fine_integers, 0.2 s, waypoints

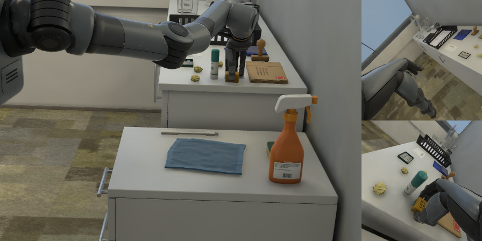R 679 -561 151, 0 0 -100, 99 12 0, 34, tips 17 21 123, 26 72 125, 6 72 125, -14 65 121. L 600 -89 500, 0 0 -100, -100 0 0, 96, tips 17 13 122, 29 -106 123, 6 -107 125, -18 -107 121. Camera -1107 -694 654, 93 15 -35, 17 -99 3
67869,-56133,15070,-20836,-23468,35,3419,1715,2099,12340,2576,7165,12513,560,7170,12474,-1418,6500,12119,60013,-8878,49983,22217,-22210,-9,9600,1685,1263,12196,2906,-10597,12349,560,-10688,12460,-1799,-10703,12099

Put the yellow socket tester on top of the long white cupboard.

67931,-56063,15223,-20831,-23476,41,3629,1724,2068,12339,2576,7365,12513,560,7370,12474,-1418,6700,12119,60006,-8870,49991,22217,-22211,-4,9600,1685,1263,12196,2906,-10597,12349,560,-10688,12460,-1799,-10703,12098
